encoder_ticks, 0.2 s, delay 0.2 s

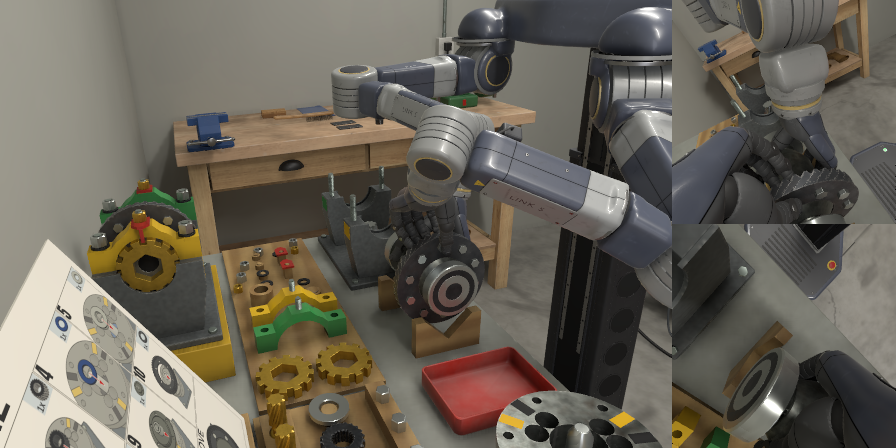R joints -9 86 -97 93 69 -81 -79, 396 121 91, 79 12 -60, -61 2 -79, 54, tips 20 12 127, 23 81 128, 2 83 127, -18 86 125, -32 97 106. L joints 59 67 -68 96 110 -100 -45, 379 185 164, -26 -7 -96, -1 100 -7, 11, tips 16 -32 124, 23 -58 122, 4 -57 122, -13 -57 119, -28 -56 108. Torso joints 586. Base. Camera 720 835 505, -25 -89 -39, -96 29 -5
1941,3030,949,3107,2832,1124,1152,54,20,12,127,23,81,128,2,83,127,-18,86,125,-32,97,106,2716,2806,1278,3138,3298,915,1538,11,16,-32,124,23,-58,122,4,-57,122,-13,-57,119,-28,-56,108,586,0,0,2048

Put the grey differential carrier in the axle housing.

1954,3038,974,3117,2842,1125,1162,40,17,38,124,20,66,127,3,70,124,-15,70,124,-29,87,110,2720,2810,1285,3148,3302,919,1552,0,21,-65,109,22,-49,119,4,-49,117,-12,-50,115,-25,-49,105,588,0,0,2048
